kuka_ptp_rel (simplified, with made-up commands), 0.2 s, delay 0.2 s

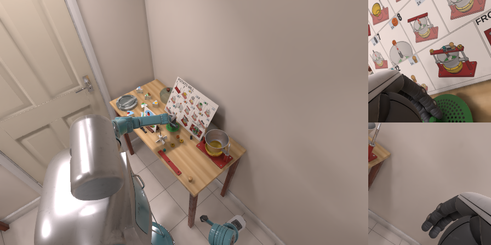R joints 42 39 -41 120 40 -86 35, 458 -164 290, -2 2 -100, 95 32 -2, 40, tips 16 20 124, 24 75 125, 7 75 125. L joints 8 48 -11 58 13 -42 67, 386 652 39, 3 6 -100, -50 -86 -7, 3, tips 15 -37 124, 24 -55 125, 6 -57 124. Torso joints 454. Base. Camera 211 -335 1211, 17 64 -75, 97 -25 0

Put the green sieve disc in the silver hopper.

R: PTP_REL {A1 0.07, A2 -0.02, A3 0.01, A4 0.07, A5 0.02, A6 -0.11, A7 0.04}
L: PTP_REL {A1 -4.12, A2 0.88, A3 1.09, A4 11.35, A5 -9.33, A6 -5.06, A7 6.95}
L: GRIP(0.0)
L: SET_thumb({thumb_x 0.9, thumb_y -2.8, thumb_z -0.8})
L: SET_index({index_x 0.2, index_y 1.2, index_z 0.0})
L: SET_middle({middle_x -0.8, middle_y 1.7, middle_z -0.2})
